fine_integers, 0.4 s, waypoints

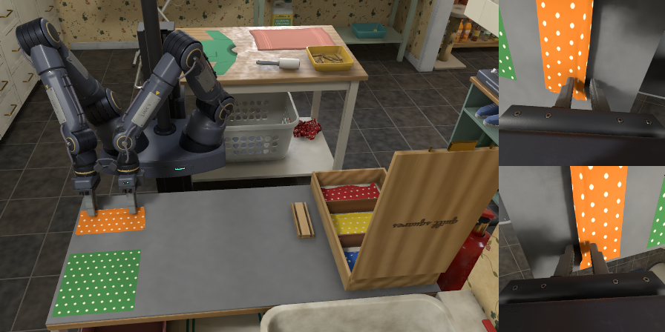R 415 -201 20, 31 0 -95, 95 0 31, 26. L 415 -78 20, 31 0 -95, -95 0 -31, 26. Base. Camera 1396 167 946, -78 10 -62, 11 99 2
41481,-20115,1992,20493,20557,3247,2564,41512,-7751,1974,-20527,20463,-3231,2566,0,0,0

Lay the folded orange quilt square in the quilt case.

42019,-20169,1930,20516,20574,3247,0,42143,-7747,1935,-20529,20464,-3224,0,3,-15,0
